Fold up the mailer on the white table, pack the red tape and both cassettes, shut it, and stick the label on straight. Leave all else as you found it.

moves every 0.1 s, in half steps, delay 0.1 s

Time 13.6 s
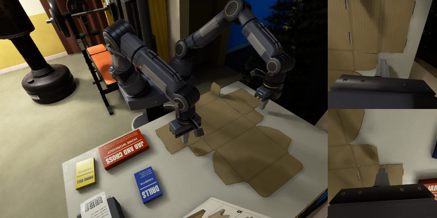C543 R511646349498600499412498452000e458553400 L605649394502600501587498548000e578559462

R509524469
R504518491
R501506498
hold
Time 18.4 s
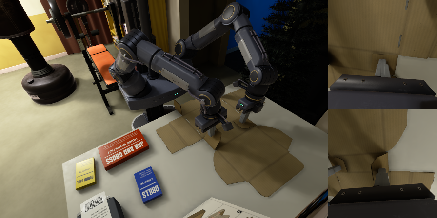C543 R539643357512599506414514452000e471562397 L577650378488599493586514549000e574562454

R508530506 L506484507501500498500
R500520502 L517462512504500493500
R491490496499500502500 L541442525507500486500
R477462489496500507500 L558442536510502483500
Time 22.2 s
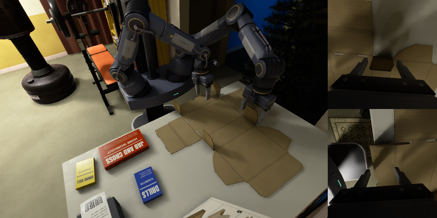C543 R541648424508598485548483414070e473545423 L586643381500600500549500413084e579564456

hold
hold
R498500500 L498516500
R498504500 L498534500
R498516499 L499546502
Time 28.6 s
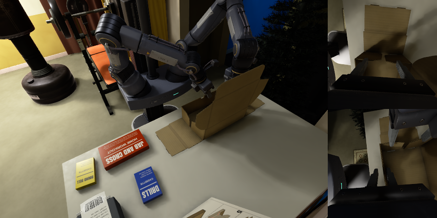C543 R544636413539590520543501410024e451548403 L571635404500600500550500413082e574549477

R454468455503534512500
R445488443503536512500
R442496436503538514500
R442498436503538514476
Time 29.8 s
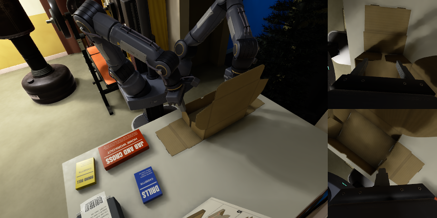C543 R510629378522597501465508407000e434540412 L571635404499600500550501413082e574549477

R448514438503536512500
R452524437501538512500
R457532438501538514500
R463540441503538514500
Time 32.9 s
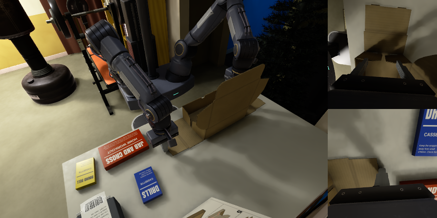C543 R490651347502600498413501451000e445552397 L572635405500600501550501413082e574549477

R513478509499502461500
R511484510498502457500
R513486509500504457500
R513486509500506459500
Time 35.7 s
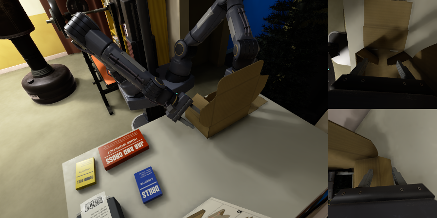C543 R526634368571568480431561461054e428546403 L572635405500600501550501413084e574549477

R513520511481498533500e597468572
R511524510482498535500
R508526506482500535500
R503526503480500536500
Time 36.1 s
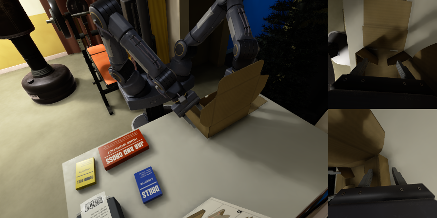C543 R529637369554579471420539454056e447539417 L572635405500600501550501413084e574549477

R500526502482500535500
R498522500484500528500 L497526503503500503500
R495518497489500521500
R490520494490500519500
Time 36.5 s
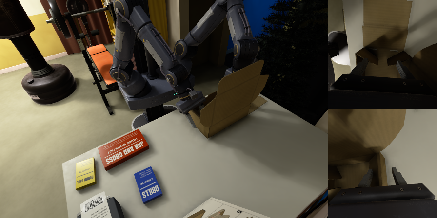C543 R529640370539584461415517451056e465538432 L572635405500600501550501414084e574549477

R484526492487500522500
R479530489481500525500
R476530487480502527468
R479526489485502524500
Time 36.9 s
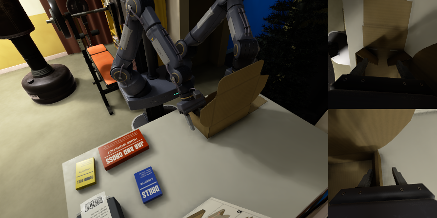C543 R527644369528583453414500449057e474541440 L572635404500600501550501414084e574549477

R477528489492502518500
hold
L506528509
hold
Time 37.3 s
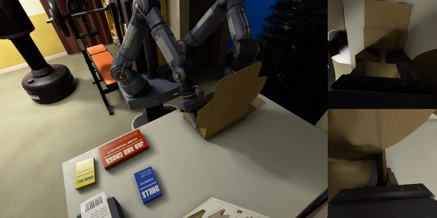C543 R527643369524582448414493449026e480544447 L571635404498600501550502414082e574549476

hold
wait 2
R485528489
R491528490500502510500
R493528489
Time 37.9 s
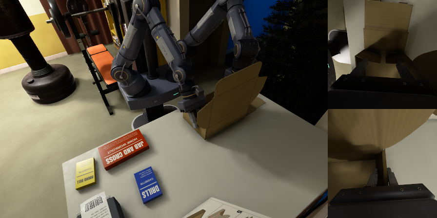C543 R527643369524582448414493449026e480544447 L571635404498600501550502414083e574549476

hold
hold
hold
hold
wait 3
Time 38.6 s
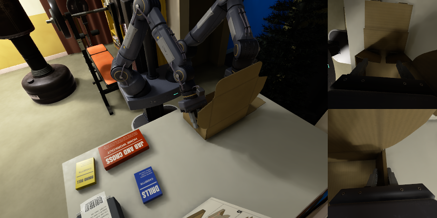C543 R528643369523582448414492449026e480544447 L571635404498600501551502414083e574549476

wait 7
R489520490
R489512490
R489504490
R490496492500502508500
hold
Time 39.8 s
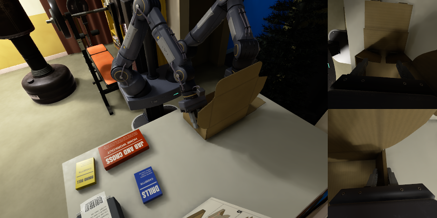C543 R528643368523583448414492449027e480544447 L571635404498600501551502414083e574549476

R490498492
hold
hold
hold
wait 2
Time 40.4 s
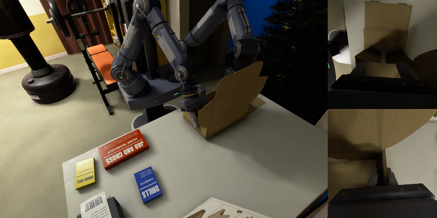C543 R528643368521583448415490449026e480544448 L571635404498600501551502414082e574549477

hold
hold
R490496492499502502495
R490492492
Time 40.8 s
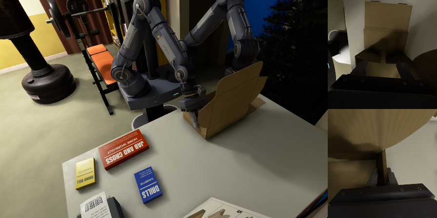C543 R528643368521583448415490449026e480544448 L571635404498600501551502414082e574549477

R492492492
hold
R492500492500502502495
hold
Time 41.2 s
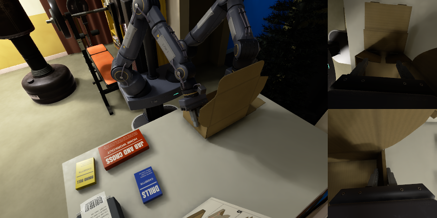C543 R527641368521583448415490449022e479543448 L571635404498600501551502414082e574549477

R492502494499502502495
R492502494
hold
R492502494499502504495
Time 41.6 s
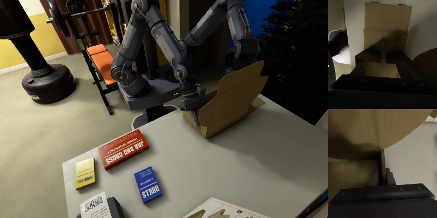C543 R527641368522583449415491449020e479543447 L571635404499600501551502414082e574549477

hold
hold
R495504495499502504495
R495504495499502504514
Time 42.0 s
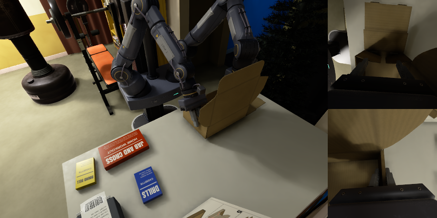C543 R527641368522583449415491449017e479543447 L571635404499600501551502414082e574549477

hold
hold
hold
R495502495
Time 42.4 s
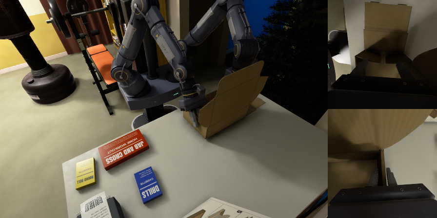C543 R527641368521583449415490449030e479543447 L571635404498600501551502414082e574549477

R497500497499502502500
hold
R498506499
R498514499500500500497
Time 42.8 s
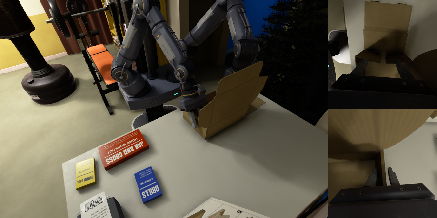C543 R527641368520583448414489449032e480544448 L571635404498600501551502414082e574549477

R499526496500500500497
R499530496
R500526498500500502497
R496518499
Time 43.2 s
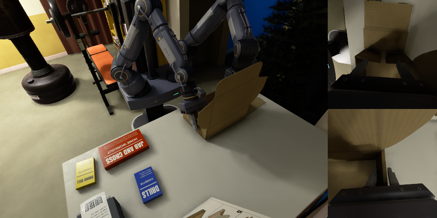C543 R528645368521583448415490449027e482545446 L571635404498600501551502414083e574549476

R493516497500500502497
R493512496
R493510496501502504497
hold
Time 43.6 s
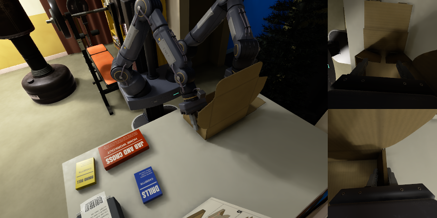C543 R528646368522583448415491448025e482545446 L571635404498600501551502414083e574549476

R493510497499502504497
R493508497499500504497
R493508497499502504497
R493506497501502504497
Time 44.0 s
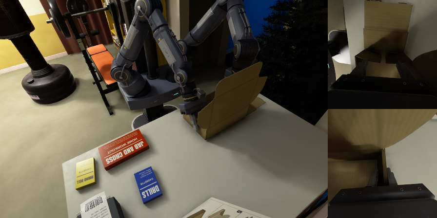C543 R527646367522583448415490449023e482545446 L571635404498600501551502414083e574549476

R495506497501502504497
R495506497499500504497
R495506497499500504497
R495506497501502504497
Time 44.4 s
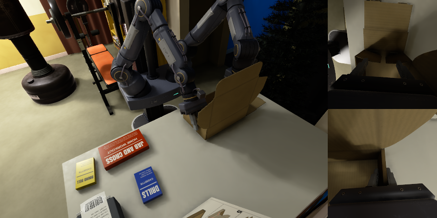C543 R527646367522583448415490449021e482545446 L571635404498600501550502414083e574549476

R496506499501502504497
R496506499499500504497
R496506499499500504497
R496506499500500502497
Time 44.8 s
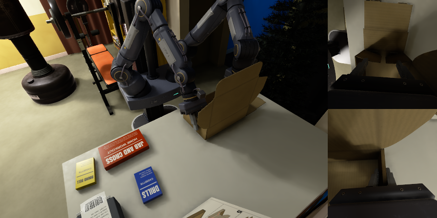C543 R527646367521583448415490449019e482545446 L571635404498600501550502414083e574549476

R496506499500502502497
R498506499500502502494
R498504499
R498502499
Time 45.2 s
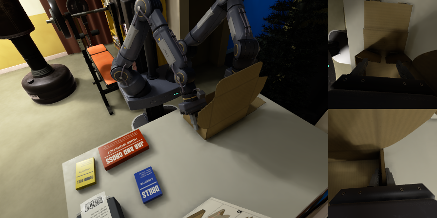C543 R527646367522583448414490449016e482545446 L571635404498600501550502414083e574549476

R498498500499500504494
R498496500
hold
hold
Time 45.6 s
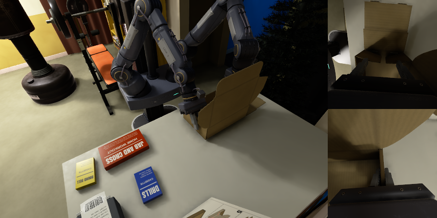C543 R527645367521583448415490449013e481545446 L571635404499600501550502414083e574549477

R500500500499500502496
hold
R500500500499502504504
R498500499499502504500
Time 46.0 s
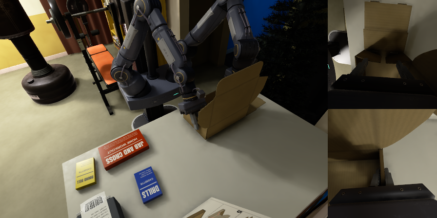C543 R527645367522583449415491448012e481545446 L571635404499600501550502414083e574549477

hold
R498502499
R498504499499502504507
R498510499
R498516499
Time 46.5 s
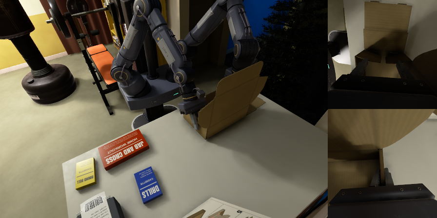C543 R527645367522583449415491449012e481544445 L571635404499600501550502414083e574549477

R498522499497500507500
R496530499497500507507
R493536497496502509500
R491538496495502512510
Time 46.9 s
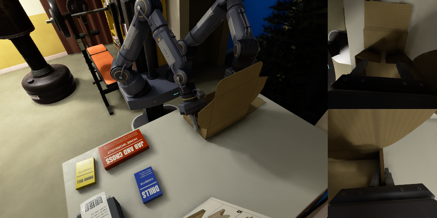C543 R527646367522583448415490448014e482545445 L571635404499600501550502414083e574549476

R491534496496502511505
R499520496
R501524496
R501530496
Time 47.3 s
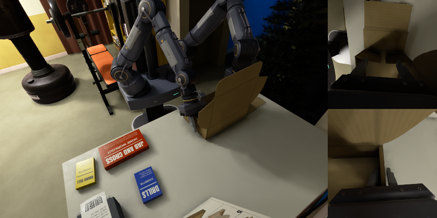C543 R526649367517583447415485449024e485547447 L571635404499600501551502414082e574549476

R501530494
R499532494494502501500
hold
hold
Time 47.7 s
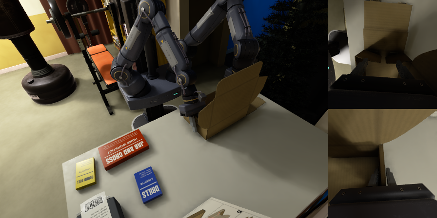C543 R526649367517584448416485448020e485547446 L571635404499600501551502414082e574549476

hold
R501524496499502494500 L503510505
R503514495501502487488 L506494509502500500500
R505504497504504481500 L511482514502490500500
R506496499503502479500 L510474516500480500500
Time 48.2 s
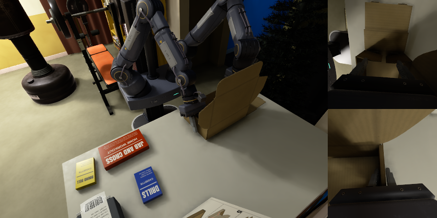C543 R526649368520585451415490448020e482546443 L572635405499600502551503414084e574549477

R502494500502502483500 L511478522500470498500
R498494499498500490500 L511486528500462498460
R489496496 L513490530500460498460
R475498490 L513492528500458498460
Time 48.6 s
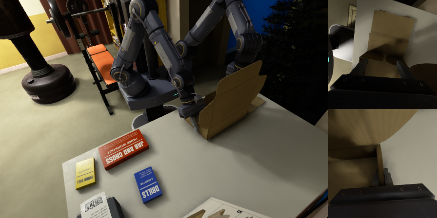C543 R527649367527584454414500449010e477543439 L575631409499600502566502425084e571546482

R459498481498500499497 L513498522500460498460
R445500474 L512504516500460498460
R435500470 L515508511500460498460
R431500469 L516512506500458498460
